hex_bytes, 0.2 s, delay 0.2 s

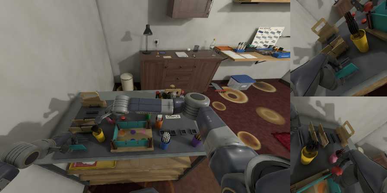R -181 518 368, 0 100 0, -67 0 74, 23, tips 15 27 124, 24 64 125, 6 65 125, -10 43 56, -22 42 51. L -393 578 236, -1 100 -1, 5 -1 -100, 22, tips 15 -28 124, 24 -66 126, 6 -65 126, -10 -40 66, -22 -40 59. Base. Camera 647, 0 67 74, 100 0 0

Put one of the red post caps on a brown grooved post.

7EE7F0864800800800EBC800800800800800800800800800800800800800800800800800800800800800C33800800800800800800800800800800800800800800800800800800
